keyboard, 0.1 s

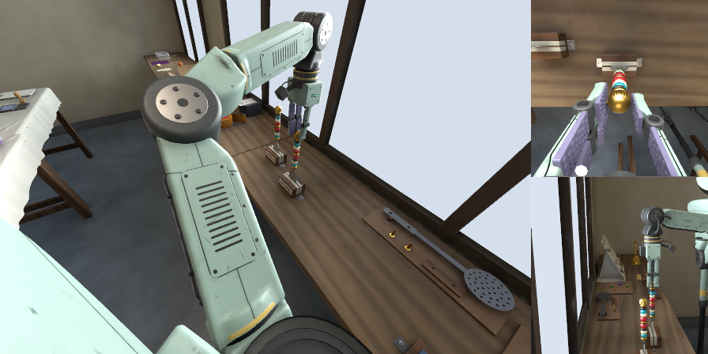R 101 301 533, 0 100 0, 50 0 -86, 27. Base. Camera 1337, 0 68 73, 100 0 0

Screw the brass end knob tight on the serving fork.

> x15
